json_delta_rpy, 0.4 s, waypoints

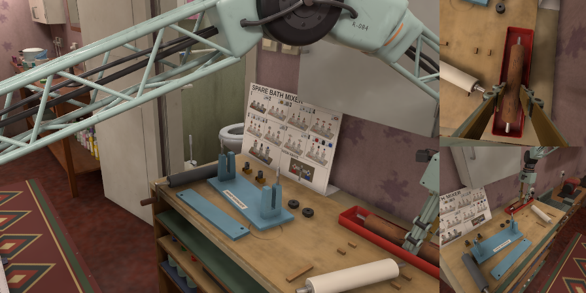R 962 -378 55, 1 20 -98, 100 -5 0, 41. Base. Camera 151 -632 591, 58 72 -38, 78 -62 0

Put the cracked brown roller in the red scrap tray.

{"arm": {"position": {"x": 0.3, "y": 0.0, "z": -1.6}, "rotation": {"roll": -0.1, "pitch": -0.1, "yaw": 0.0}, "grip": 0.29}, "base": {"forward": 0.1, "left": 0.3, "turn_left": 0.0}}
